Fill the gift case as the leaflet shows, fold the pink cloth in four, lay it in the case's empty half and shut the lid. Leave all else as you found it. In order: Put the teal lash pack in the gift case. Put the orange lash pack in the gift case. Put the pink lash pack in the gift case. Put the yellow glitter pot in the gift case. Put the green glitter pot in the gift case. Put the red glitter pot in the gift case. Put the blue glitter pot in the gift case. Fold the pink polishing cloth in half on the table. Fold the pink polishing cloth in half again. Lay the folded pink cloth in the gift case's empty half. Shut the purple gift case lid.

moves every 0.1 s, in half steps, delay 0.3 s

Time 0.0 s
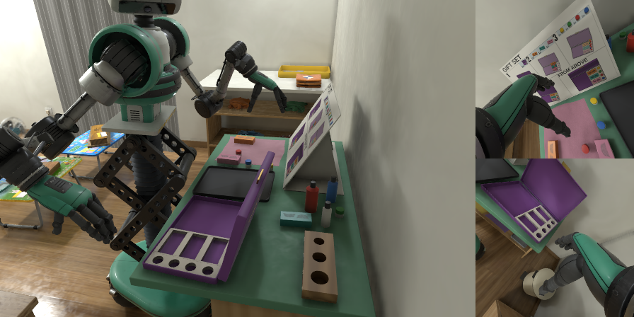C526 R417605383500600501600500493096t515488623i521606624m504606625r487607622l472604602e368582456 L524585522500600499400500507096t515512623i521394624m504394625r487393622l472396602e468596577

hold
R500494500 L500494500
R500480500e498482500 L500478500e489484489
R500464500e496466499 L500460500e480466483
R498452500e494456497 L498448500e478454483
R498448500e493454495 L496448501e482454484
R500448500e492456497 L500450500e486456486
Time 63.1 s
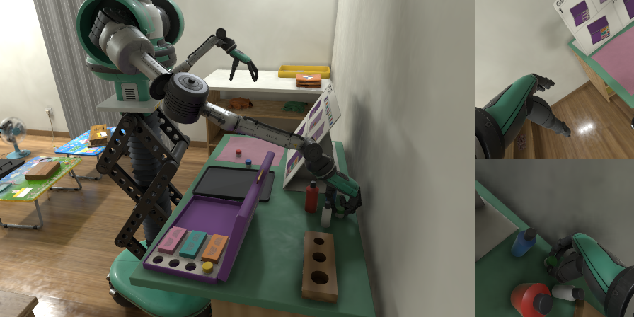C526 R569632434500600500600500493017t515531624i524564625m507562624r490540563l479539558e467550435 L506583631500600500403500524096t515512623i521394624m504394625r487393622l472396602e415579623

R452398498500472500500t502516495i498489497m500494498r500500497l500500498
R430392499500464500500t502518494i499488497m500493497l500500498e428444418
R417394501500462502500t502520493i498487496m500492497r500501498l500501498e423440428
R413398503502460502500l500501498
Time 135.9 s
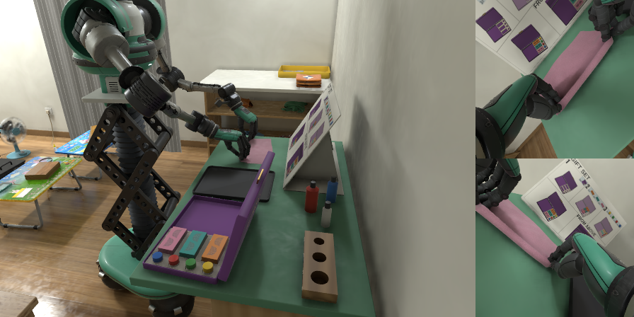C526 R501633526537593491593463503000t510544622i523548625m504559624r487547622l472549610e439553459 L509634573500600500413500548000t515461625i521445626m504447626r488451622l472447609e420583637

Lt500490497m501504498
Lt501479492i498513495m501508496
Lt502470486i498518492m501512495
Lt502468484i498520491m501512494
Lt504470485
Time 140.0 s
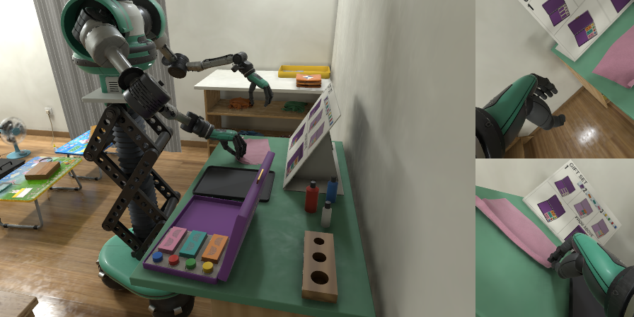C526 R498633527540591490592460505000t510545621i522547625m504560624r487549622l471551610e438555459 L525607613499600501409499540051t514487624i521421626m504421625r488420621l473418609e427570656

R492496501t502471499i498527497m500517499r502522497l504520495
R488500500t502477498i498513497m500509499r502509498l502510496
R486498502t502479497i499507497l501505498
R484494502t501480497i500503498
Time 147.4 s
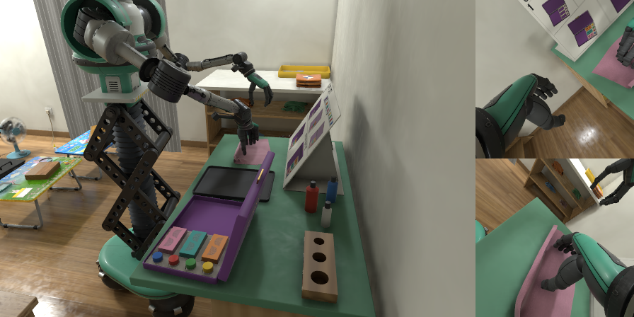C526 R507635550510599498519500598081t515499624i521594626m504594625r488595621l473594608e452548470 L525607612499600501409499540051t514487624i521421626m504421625r488420621l473418609e427570656

hold
R496502499
R492502501t501501501
R488504502
R483504504t502501501
R479504503
R480504501t502503501i500499500m500499500r500496500l500498501
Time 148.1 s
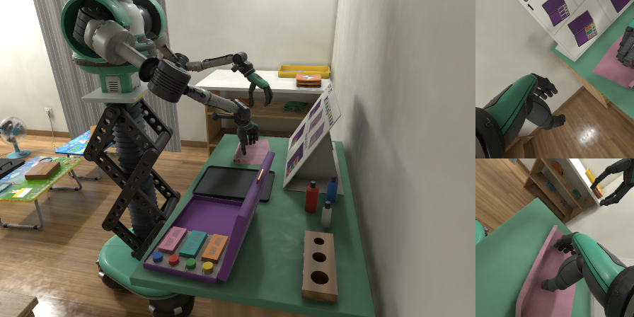C526 R506635550510599498519500598081t514499624i521594625m504594625r488595621l473594608e452547470 L525607612499600501409499540051t514487624i521421626m504421625r488420621l473418609e427570656

R480506501t502508501i500496501m500498500r500495500
R482506502t502511501i500494501m500497500
R484506502
R488506500r500499500l500499500
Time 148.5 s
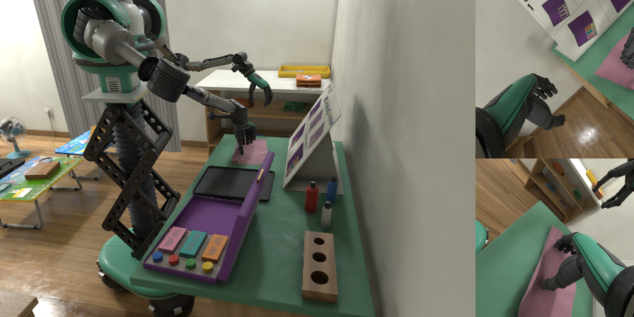C526 R503635551511599498519500598080t512499625i521594625m504594625r488592621l473592608e451547469 L525607613499600501409499540051t514487624i521421626m504421625r488420621l473418609e427570656

R490506501t503504500i501498500r500498500l500498501
Rt503501500i501500500
Rt503499500r500498500
Rt503498500l500498500
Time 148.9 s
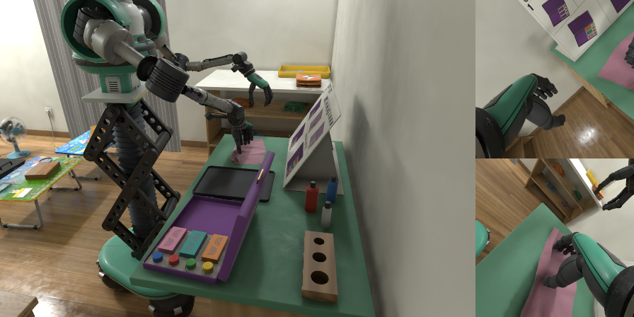C526 R501635551511599498519500598070t512506625i520590626m504591625r488589621l473591609e451547468 L525607612499600501409499540051t514487624i521421626m504421625r488420621l473418609e427570656

Rt503498500
Rt503497500
hold
Ri501502500
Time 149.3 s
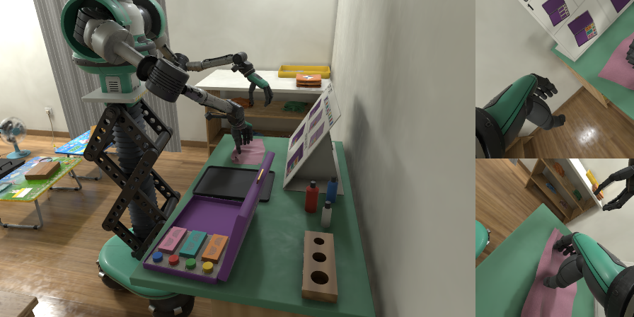C526 R501635551511599498519499598071t512505625i520590626m504591625r488587621l473588609e451547468 L525607613499600501409499540051t514487624i521421626m504421625r488420621l473418609e427570656

Rt502498500
Ri500501499
Rt502498500i500501499
hold
Rr500499500
R496504498
hold
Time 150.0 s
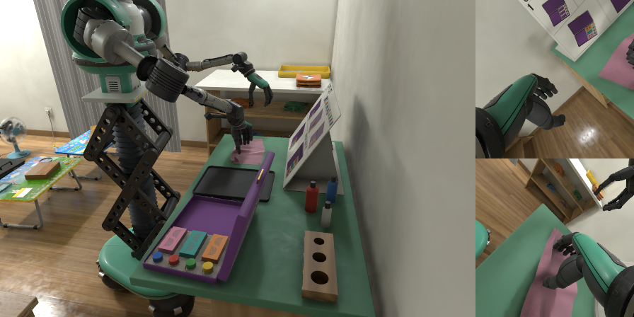C526 R500635551511599498519500598073t512503625i521592625m504591625r488587621l473588609e451547468 L525607613499600500409499540051t514487624i521421626m504421625r488420621l473418609e427570656

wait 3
R498496500500500500500t503505500i500496501m500498500
R496492499t503515500i500491501m500495500
R496488499t502526498i500486500m500492499
R494484497t502526496i500485499m500490499r500496500l500497500
R490484499500498500500t500495499i500502499m500499500r500498500
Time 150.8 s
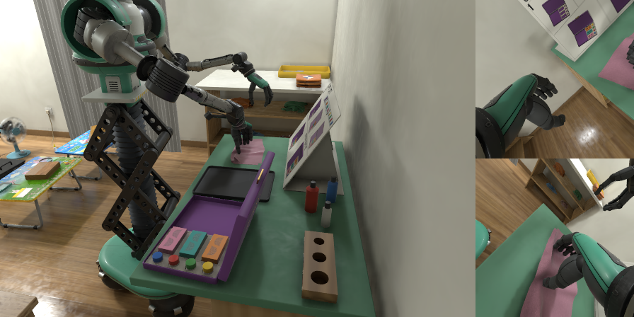C526 R500635551510599498519500598069t515506625i521590626m504590625r488586621l473588609e451546467 L525607613499600501409499540051t514487624i521421626m504421625r488420621l473418609e427570656

R486488498t499491501i500499500m500500501r500495500l500495500
R484494498500498500500t499486501i500503500m500499500r500497500l500497500
R484498496500498502500m500497500
Rt500496500
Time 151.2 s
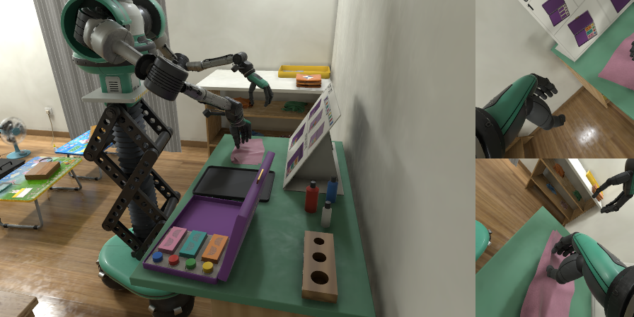C526 R498632551511599498518500598043t516523623i521580625m504583625r488584621l473585609e450544465 L525607612499600501409499540051t514487624i521421626m504421625r488420621l473418609e427570656

hold
hold
R498504500
R494512501500498498500
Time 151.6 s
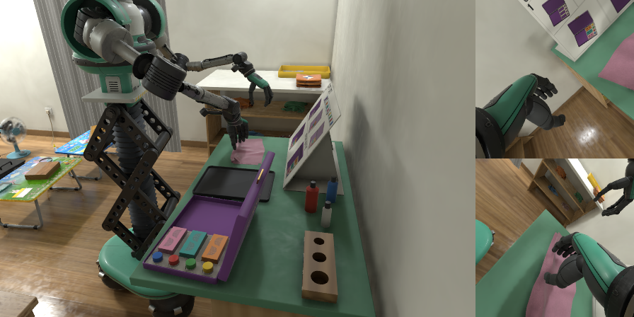C526 R496631550510599498517500599051t515514624i521580625m504581625r488581621l473582609e450544464 L525607612499600501409499540051t514487624i521421626m504421625r488420621l473418609e427570656

R494514501
R496514499
R500510500
R500508500
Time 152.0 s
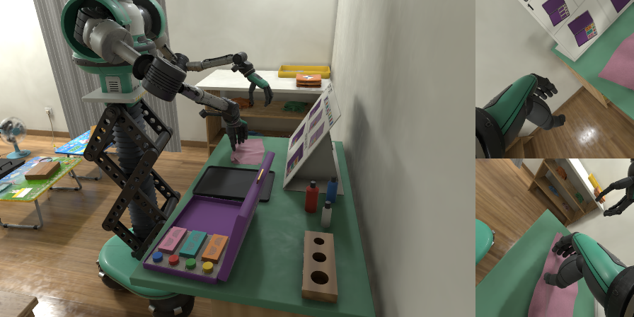C526 R495633550511599498516500599051t515514624i521580625m504580625r488581621l473582609e450545464 L525607612499600501409499540051t514487624i521421626m504421625r488420621l473418609e427570656

hold
R498502498
hold
R500502500m500502501
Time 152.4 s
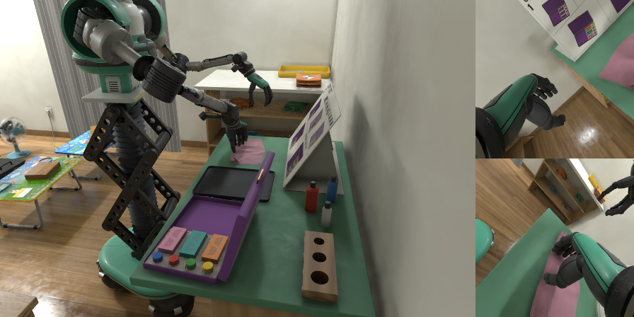C526 R495634550511599499516499599051t515514624i521580625m504579625r488581621l473582609e449546465 L525607612499600501409499540051t514487624i521421626m504421625r488420621l473418609e427570656

hold
hold
hold
hold
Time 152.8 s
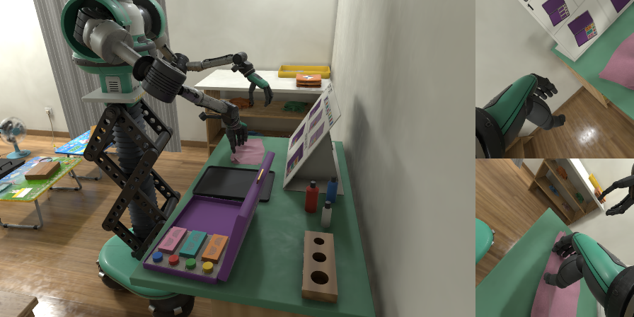C526 R495635550511599498516500599051t515514624i521580625m504580625r488581621l473582609e449546465 L525607613499600501409499540051t514487624i521421626m504421625r488420621l473418609e427570656

R500500500
R500502500
R500504500
R500506500m501500500
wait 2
Rt500500501i501501500
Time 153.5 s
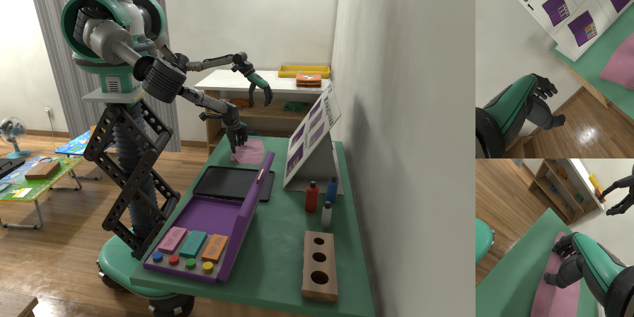C526 R495635550511599499516500599052t515513624i521580625m504581625r488581621l473582609e449546465 L525607612499600501409499540051t514487624i521421626m504421625r488420621l473418609e427570656

Rt500501501i501500501m499499500r500499500l500498500
Rt500505500i500495500m499495500r500495500l500494500
R498504498
Rt500505500m500495500r500495500l500494500
Rt500505500i500495500m500495500r500495500l500495500
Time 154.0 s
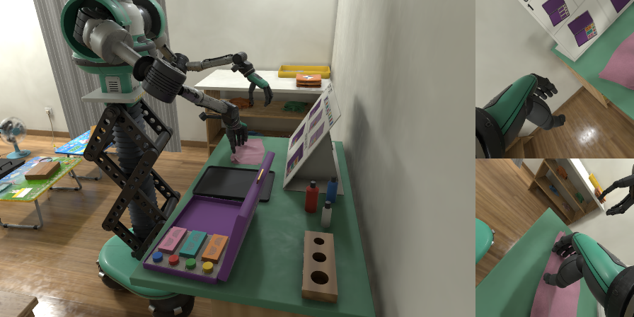C526 R495635551511599498516500599051t515513625i521580626m504580625r488580621l473581609e450546465 L525607613499600501409499540051t514487624i521421626m504421625r488420621l473418609e427570656

Ri500495500m500495500r500495500l500495500
Rt500505500i500495500m500495500r500495500l500495500
Rt500505500i500494500m500495500r500495500l500495500
Rt500506500m500495500r500495500l500495500
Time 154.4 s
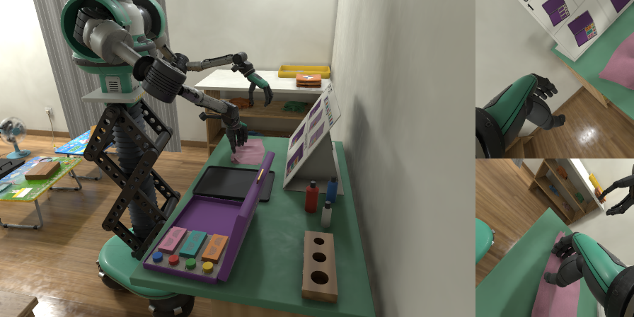C526 R495635550511599498516500599043t515516625i521575625m504573625r488573621l473573609e449546465 L525607612499600501409499540051t514487624i521421626m504421625r488420621l473418609e427570656

Rt500506500i500494500m500495500r500495500l500495500
Rt500507500i500493500m500495500r500495500l500495500
Rt500507500i500492500m500495500r500495500l500496500
Rt500507500i500491499m500494500r500495500l500496500
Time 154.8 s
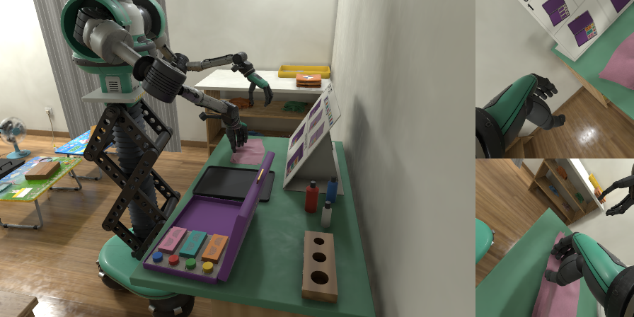C526 R495635551511599499516500599034t515521625i521572626m504566625r488567621l473567609e449546465 L525607613499600500409499540051t514487624i521421626m504421625r488420621l473418609e427570656

Rt500507500i500489499m500494500r500495500l500496500
Rt500506500i500489499m500494500r500495500l500496500
Rt500507500i500490499m500494500r500495500l500495500
R499506494t500507499i500488498m500494499r500495500l500495500
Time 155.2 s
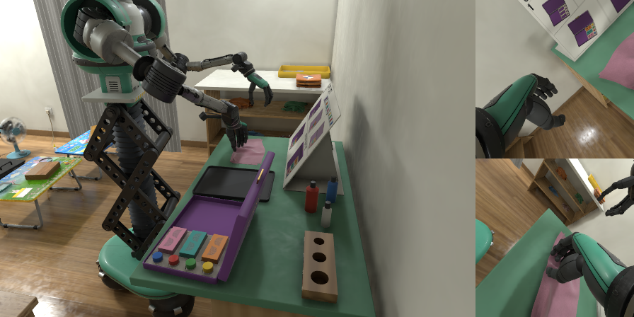C526 R495635551511599499516499599020t515529625i521568627m504560626r488561621l472561609e449546465 L525607613499600500409499540051t514487624i521421626m504421625r488420621l473418609e427570656

Rt500507499i500492498m500494499r500495500l500495500
Rt501507500i500495499m500494500r500495500l500495500
R499504496i500497499r500495500l500495500
Rt501507500r500495500
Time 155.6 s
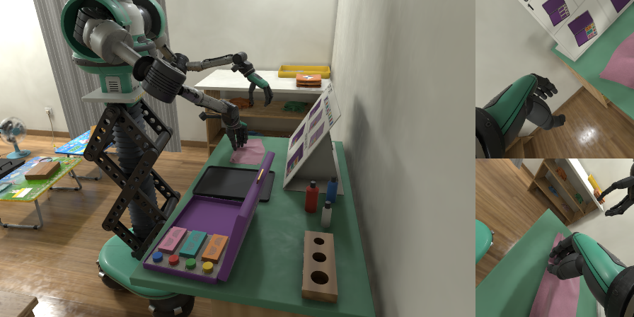C526 R495635551511599499516499599006t514536625i521561627m504552625r488554622l472555609e449546465 L525607613499600500409499540051t514487624i521421626m504421625r488420621l473418609e427570656

Rt502511496i500492498m501496498
R498504500t503522491i499487496m501493496
Rt504530485i499484494m501490494
Rt503529486
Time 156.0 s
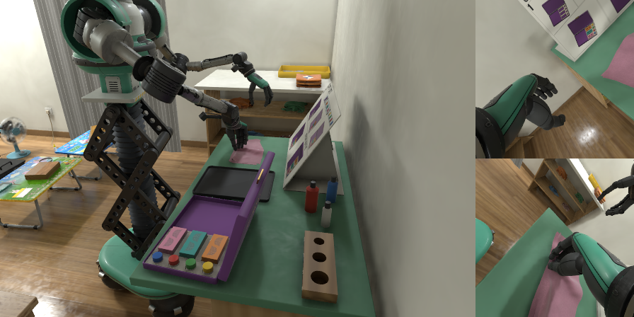C526 R495635550511599499516500599000t515539626i521557626m503550627r488548622l472550609e449546465 L525607612499600501409499540051t514487624i521421626m504421625r488420621l473418609e427570655

hold
hold
Ri498485493
hold
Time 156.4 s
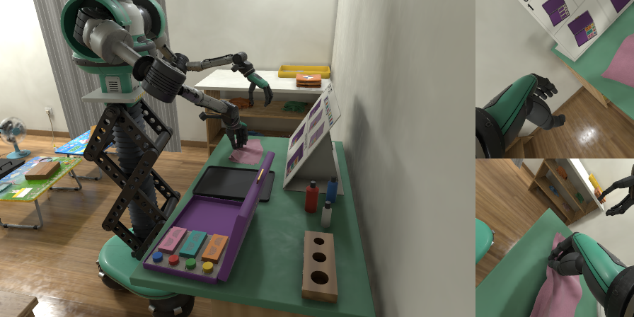C526 R495635551511599499516500599000t516544624i522554625m503546625r488547622l472549609e449546465 L525607613499600500409499540051t514487624i521421626m504421625r488420621l473418609e427570656

Rm502493497
R498504498
Ri496486494
hold
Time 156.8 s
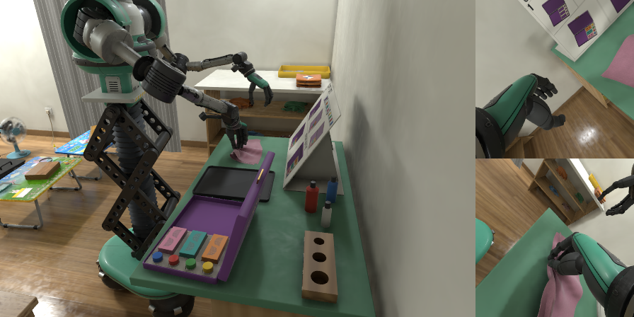C526 R495635550511599499516500599000t517544624i524554625m503545624r488547622l472549609e449546465 L525607613499600501409499540051t514487624i521421626m504421625r488420621l473418609e427570656

Ri497485494
hold
hold
R500506498
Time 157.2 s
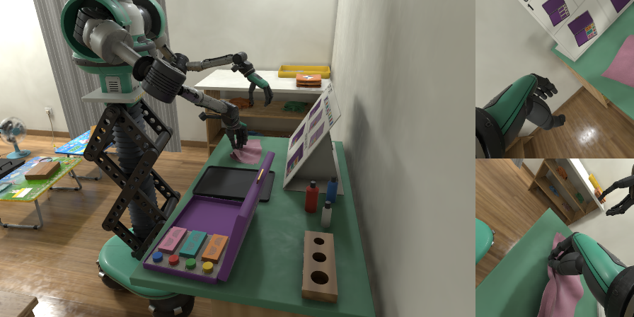C526 R495635550511599499516500599000t516544624i521554625m503545625r488547622l472549609e449546465 L525607613499600501409499540051t514487624i521421626m504421625r488420621l473418609e427570656

hold
R498504498
hold
hold
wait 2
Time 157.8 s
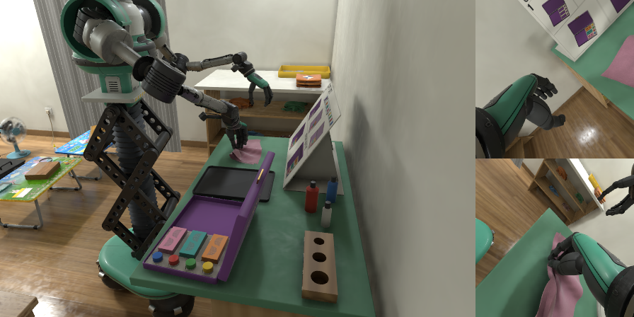C526 R495635550511599499516500599000t517544624i523554626m503545625r488547622l472549609e449546465 L525607613499600501409499540051t514487624i521421626m504421625r488420621l473418609e427570656

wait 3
R500490500
R500480498
R500470498
R500462500
R500456502t501520491i498489495m502496498
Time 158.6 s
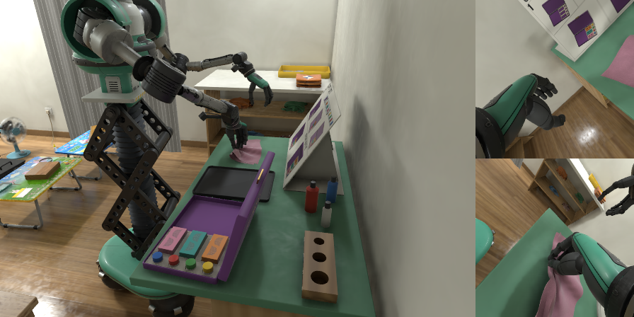C526 R495633550511599498516500599000t517544624i523554626m503545625r488547622l472549609e449545464 L525607612499600501409499540051t514487624i521421626m504421625r488420621l473418609e427570656

R500458500t500512495i498493497m502498499
R500472500
Rm500497498
hold
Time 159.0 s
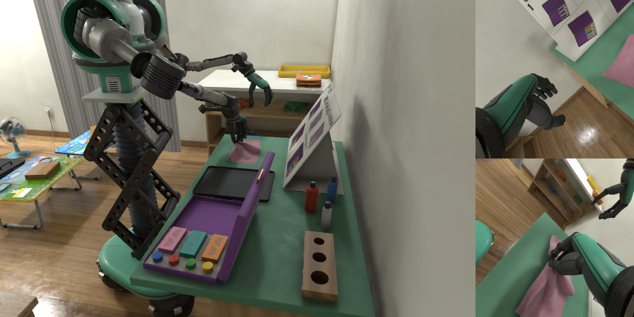C526 R495625550511599498516500599000t517544624i523554626m504545625r488547622l472549609e449542461 L525607612499600500409499540051t514487624i521421626m504421625r488420621l473418609e427570656

hold
hold
hold
R502482498500500498500
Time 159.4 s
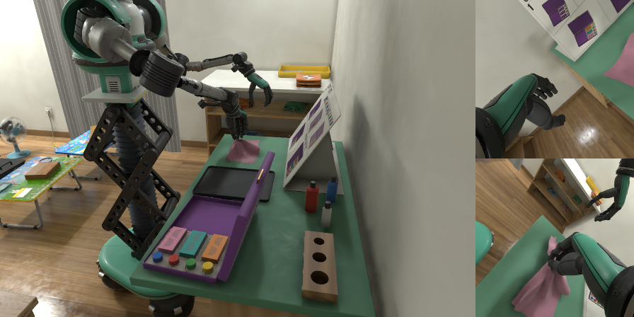C526 R495623550511599498516500599000t517544624i522554625m504546625r488547622l472549609e449541461 L525607613499600501409499540051t514487624i521421626m504421625r488420621l473418609e427570656

R506466499499500496500
R508460499499500494500
R508460499499500494500e503476492
R508462499499500496500
R508466499499500496500
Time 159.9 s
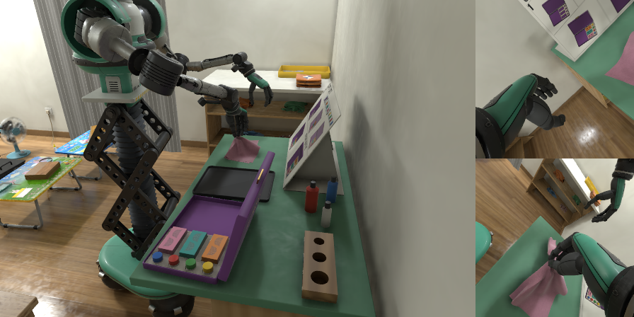C526 R496618550513599498516500599000t517544624i522554625m504546625r488547622l472549609e449539460 L525607612499600501409499540051t514487624i521421626m504421625r488420621l473418609e427570656

R504480499
hold
R500498500
hold
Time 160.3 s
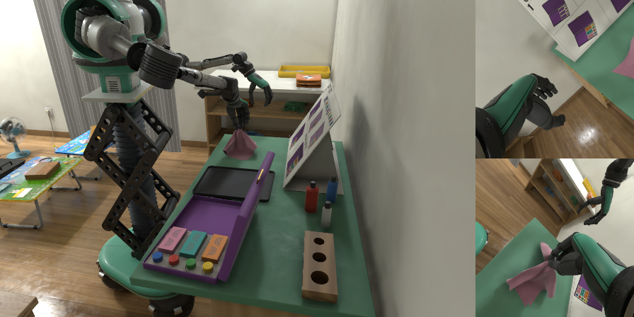C526 R498611550517599497516500599000t517544624i522554625m504546625r488547622l472549609e449535458 L525607613499600501409499540051t514487624i521421626m504421625r488420621l473418609e427570655

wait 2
R500478498500500502500
R502456496501500506500
R505444491501500506500t500514494i499491497
R504446484501502508500t500513495i499492497
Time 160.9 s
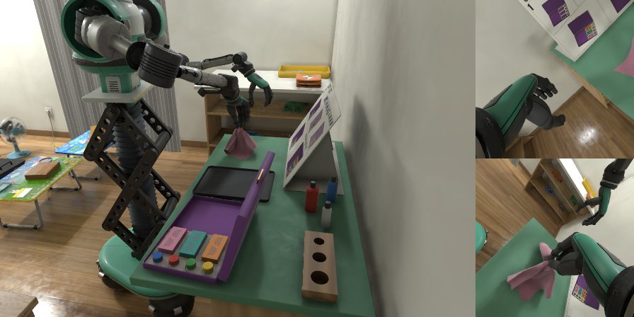C526 R498610550516599497516500599000t517544624i522554625m504546625r488547622l472549609e449534458 L525607612499600501409499540051t514487624i521421626m504421625r488420621l473418609e427570655

R502454468501506508500
R500464450501512506500
R499478429501518504500
R499490415501520504500e450482451
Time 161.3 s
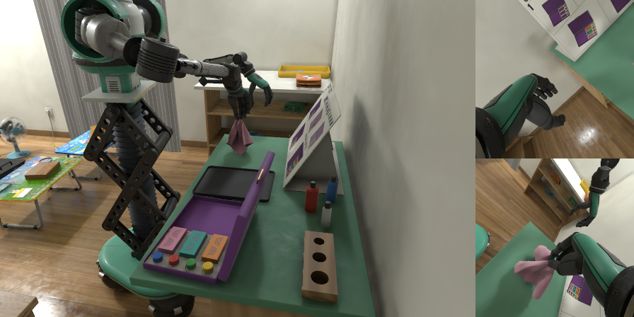C526 R499599547511599498517500598000t517544624i522554626m504546625r488547622l472549609e448530454 L525607613499600500409499540051t514487624i521421626m504421625r488420621l473418609e427570655

R499498411502520502500e447482455
R499500411500520502500
R499498411499522504500
R499498411499522504500
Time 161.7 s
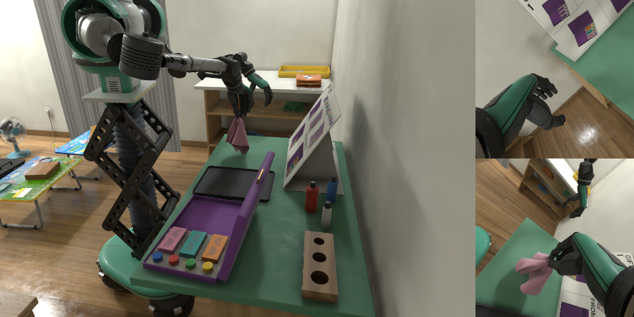C526 R499595531508600498530500595000t517544624i522554626m504546625r488547622l472549609e437526444 L525607612499600500409499540051t514487624i521421626m504421625r488420621l473418609e427570655

R499498417500520502500
R498500425502516502500
R499500441500512502500
R501498460500510502500
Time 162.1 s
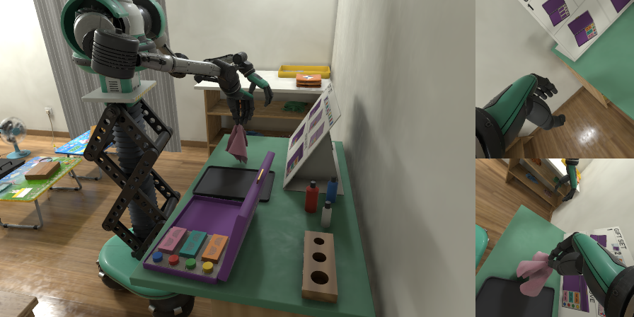C526 R499595512506600497545500589000t517544624i522554626m504546625r488547622l472549609e425524437 L525607613499600500409499540051t514487624i521421626m504421625r488420621l473418609e427570656

R500498482
hold
R500500500
hold
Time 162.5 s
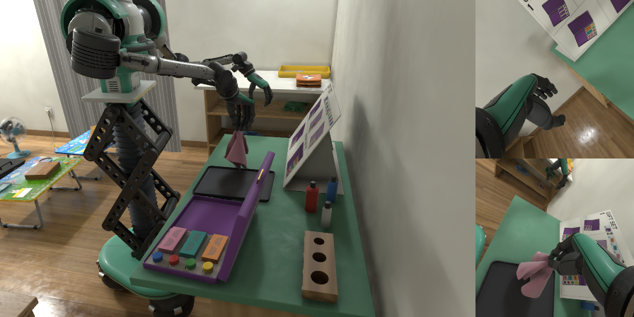C526 R499594501504600497553500585000t517544624i522554626m504546625r488547622l472549609e420523434 L525607612499600501409499540051t514487624i521421626m504421625r488420621l473418609e427570655

hold
hold
hold
hold
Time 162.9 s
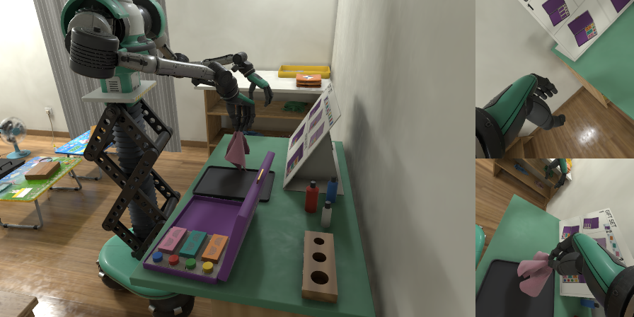C526 R499594501504600497553500585000t517544624i522554626m504546625r488547622l472549609e420523434 L525607612499600501409499540051t514487624i521421626m504421625r488420621l473418609e427570655

hold
hold
hold
hold
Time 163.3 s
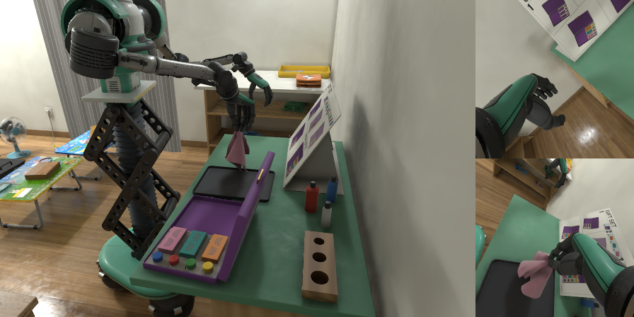C526 R499594501504600497553500585000t517544624i522554626m504546625r488547622l472549609e420523434 L525607612499600501409499540051t514487624i521421626m504421625r488420621l473418609e427570655

hold
hold
hold
hold
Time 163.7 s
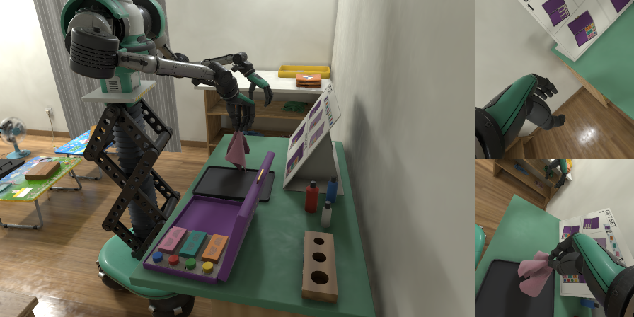C526 R499594501504600497553500585000t517544624i522554626m504546625r488547622l472549609e420523434 L525607612499600501409499540051t514487624i521421626m504421625r488420621l473418609e427570655

hold
R488492482500498500500
R475482462500494500500
R465476445500490500500
R458476436500488500500t500514494
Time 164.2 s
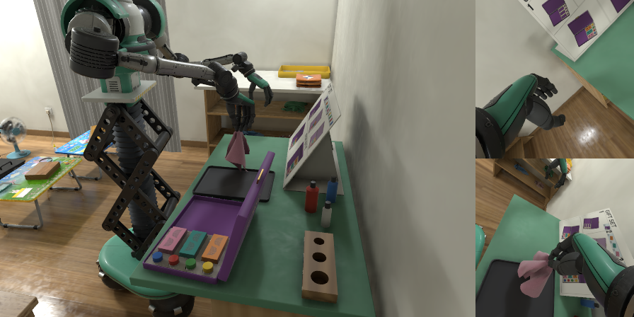C526 R498594499504600497552500585000t517544624i522554626m504546625r488547622l472549609e418523434 L525607613499600500409499540051t514487624i521421626m504421625r488420621l473418609e427570655

R450478431500488500500t500517493i498490496m501496498
R446482431500490502500t500520492i498488496
R442486430500492502500t501522490i499487495m501495497
R436490429500492502500t502525488i499485494m501494496
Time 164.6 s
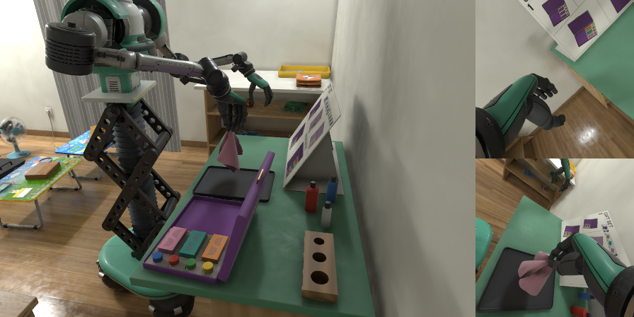C526 R489589486505600498545500589000t517544624i521555626m504546625r488547622l472549609e405520430 L525607612499600500409499540051t514487624i521421626m504421625r488420621l473418609e427570655

R433496429500492502500t502528486i498484493m501493496
R432498431500494502500e429486505
R432500433500494502500t501525487e430494509
R434500433500494500500t501522488e434492514
